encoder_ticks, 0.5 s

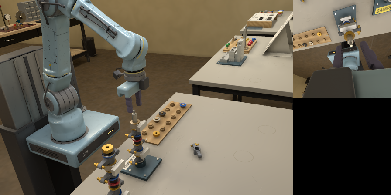R joints 10 9 9 114 -20 66 -17, 454 -16 259, 0 0 -100, -3 -100 0, 42. Torso joints 541. Base. Camera 911 -698 666, -47 77 -43, 87 49 -9
2162,2155,2148,3346,1820,2804,1859,42,541,0,0,2048

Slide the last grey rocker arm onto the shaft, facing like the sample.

2072,2276,2140,3230,1809,2800,2125,34,541,0,0,2048
